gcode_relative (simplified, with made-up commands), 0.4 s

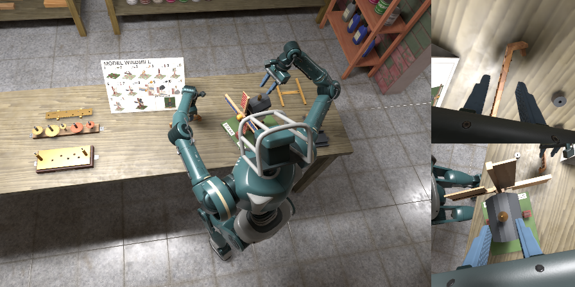R 343 -249 394, 1 40 -92, 100 -1 1, 38. L 579 11 63, -1 0 -100, -98 19 1, 40. Base. Camera -197 485 1472, 35 -31 -88, -56 -83 7

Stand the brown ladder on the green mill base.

T2 G91 G1 X0.9 Y0.3 Z-34.9
